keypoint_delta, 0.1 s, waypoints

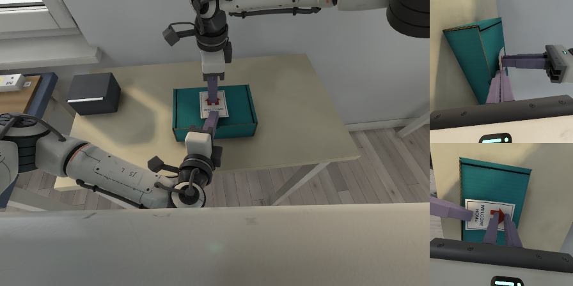R -7 425 403, 0 100 2, -8 -2 100, 14. L -3 422 323, 19 27 95, -2 -96 28, 0. Base. Head -1 60. Camera 507, 0 87 50, 100 0 0

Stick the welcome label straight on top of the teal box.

R500507499500500506500500497 L500501500500484503500507498 B500500500 E500500
